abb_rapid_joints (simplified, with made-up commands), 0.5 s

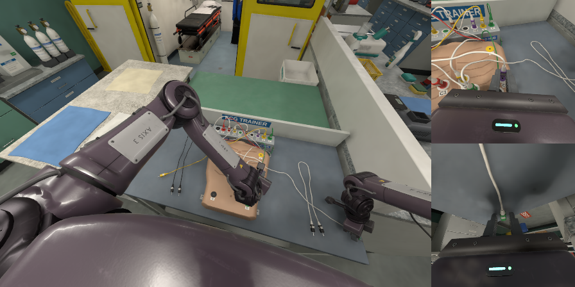R joints 79 56 -130 80 -71 -15 -116, 324 -529 17, -32 -48 -82, 83 -55 0, 26. L joints 89 -6 -133 100 -31 -62 -20, 456 -110 112, 75 -32 -57, -39 -92 0, 12. Torso joints 816. Base. Camera 126 15 719, 58 16 -80, 26 -97 0
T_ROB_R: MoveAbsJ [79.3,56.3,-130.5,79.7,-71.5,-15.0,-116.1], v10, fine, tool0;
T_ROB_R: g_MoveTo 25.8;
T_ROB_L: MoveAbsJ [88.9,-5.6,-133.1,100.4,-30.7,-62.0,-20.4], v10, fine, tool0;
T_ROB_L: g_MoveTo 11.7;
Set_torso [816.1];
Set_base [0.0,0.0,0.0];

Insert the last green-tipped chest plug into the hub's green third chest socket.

T_ROB_R: MoveAbsJ [79.2,56.1,-130.5,79.2,-71.3,-14.7,-116.4], v10, fine, tool0;
T_ROB_R: g_MoveTo 0.0;
T_ROB_L: MoveAbsJ [87.6,-7.6,-135.9,97.6,-27.7,-61.5,-20.7], v40, fine, tool0;
T_ROB_L: g_MoveTo 0.0;
